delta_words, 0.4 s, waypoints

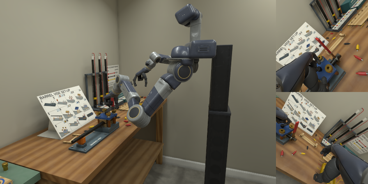R 16 226 1398, 0 100 0, -93 0 37, 69, tips 15 5 125, 24 89 126, 6 89 126, -10 40 66, -21 39 59. L -179 350 1176, -2 100 3, 77 4 -64, 28, tips 16 -17 107, 16 -76 107, 7 -43 70, -10 -40 61, -22 -40 55. Base. Camera 501, 0 20 98, 100 2 0

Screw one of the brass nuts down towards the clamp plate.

R near 1 tipaway 0t500500500i500500500m500500500r500500500l500500500 L left 21 up 12 near 79 tipaway 9 ccw 18 tipleft 6 open 1t500500500i500500500m500500503r500500505l501501505 B500500500
